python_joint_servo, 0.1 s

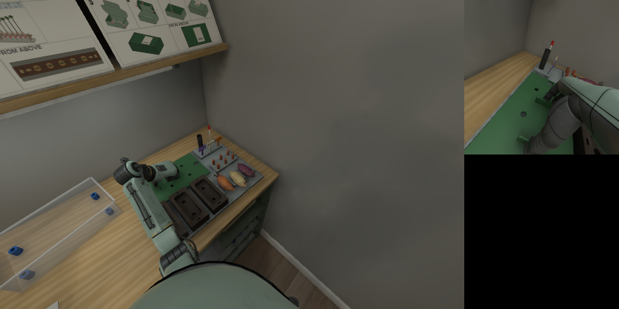R joints -24 28 90 -37 -98 80, 703 142 51, 24 11 -96, 45 -89 1, 69, tips 20 -4 149, 20 115 150, 8 53 86, -13 48 76. Torso joints 626. Base. Camera 108 -22 748, 68 -19 -71, -27 -96 0
arm.servo_j([-0.414, 0.484, 1.576, -0.650, -1.717, 1.393])
arm.gripper.move(0.069)
arm.move_thumb(0.020, -0.004, 0.149)
arm.move_index(0.020, 0.115, 0.150)
arm.move_middle(0.008, 0.053, 0.086)
arm.move_ring(-0.013, 0.048, 0.076)
torso.move(0.626)
base.move(0.000, 0.000, 0.000)

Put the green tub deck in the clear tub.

arm.servo_j([-0.414, 0.485, 1.577, -0.650, -1.717, 1.392])
arm.gripper.move(0.055)
arm.move_thumb(0.021, 0.037, 0.149)
arm.move_index(0.022, 0.075, 0.150)
arm.move_middle(0.008, 0.053, 0.082)
arm.move_ring(-0.013, 0.048, 0.073)
